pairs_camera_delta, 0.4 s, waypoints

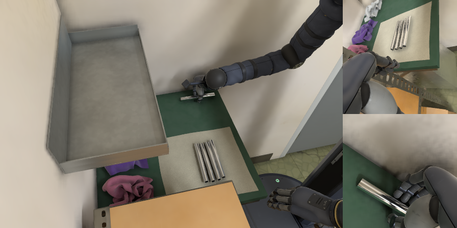R 113 -77 1113, -3 63 77, -20 -76 62, 28, tips 15 25 124, 21 68 126, 4 69 126, -13 69 121, -27 71 109. L 323 254 667, 0 65 76, 69 55 -47, 96, tips 15 12 123, 21 -106 124, 4 -106 125, -13 -107 122, -28 -104 102. Camera 818, -1 -64 -76

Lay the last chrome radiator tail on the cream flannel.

R: position x=+0 y=+0 z=+0 grip=-5 thumb thumb_x=+0 thumb_y=+2 thumb_z=+0 index index_x=+0 index_y=-4 index_z=+0 middle middle_x=+0 middle_y=-2 middle_z=+0 ring ring_x=+0 ring_y=-4 ring_z=+0 little little_x=+0 little_y=-4 little_z=+0
